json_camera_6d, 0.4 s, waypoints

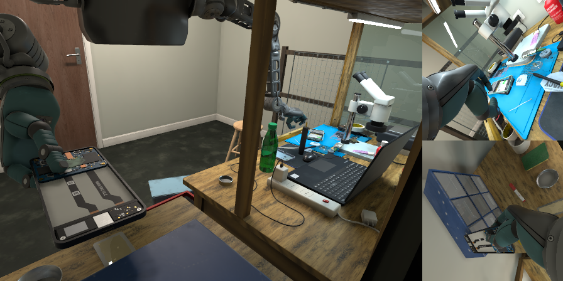R -164 32 282, 82 33 -47, -29 95 15, 0, tips 20 42 123, 21 56 126, 2 51 124, -12 47 118. L 451 -73 1360, 30 70 65, -92 40 -2, 10, tips 18 -29 107, 18 -65 108, 7 -43 74, -10 -41 66. Base. Camera 516, 4 -92 -39
{"right": {"position": [-0.164, 0.032, 0.282], "rotation": [-0.496, -0.020, -0.868, -0.292, 0.945, 0.145], "gripper": 0.000, "thumb": [0.020, 0.042, 0.123], "index": [0.021, 0.056, 0.126], "middle": [0.002, 0.051, 0.124], "ring": [-0.012, 0.047, 0.118]}, "left": {"position": [0.451, -0.073, 1.360], "rotation": [0.274, 0.592, -0.758, -0.915, 0.403, -0.016], "gripper": 0.010, "thumb": [0.018, -0.029, 0.107], "index": [0.018, -0.065, 0.108], "middle": [0.007, -0.043, 0.074], "ring": [-0.010, -0.041, 0.066]}, "base": [0.000, 0.000, 0.000]}

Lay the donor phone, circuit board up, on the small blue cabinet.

{"right": {"position": [-0.154, 0.033, 0.237], "rotation": [-0.535, -0.012, -0.845, -0.292, 0.941, 0.172], "gripper": 0.000, "thumb": [0.012, 0.078, 0.101], "index": [0.019, 0.026, 0.108], "middle": [0.005, 0.040, 0.118], "ring": [-0.011, 0.045, 0.117]}, "left": {"position": [0.450, -0.081, 1.363], "rotation": [0.291, 0.605, -0.741, -0.902, 0.432, -0.001], "gripper": 0.010, "thumb": [0.018, -0.030, 0.107], "index": [0.018, -0.065, 0.108], "middle": [0.006, -0.043, 0.074], "ring": [-0.010, -0.041, 0.066]}, "base": [0.000, 0.000, 0.000]}
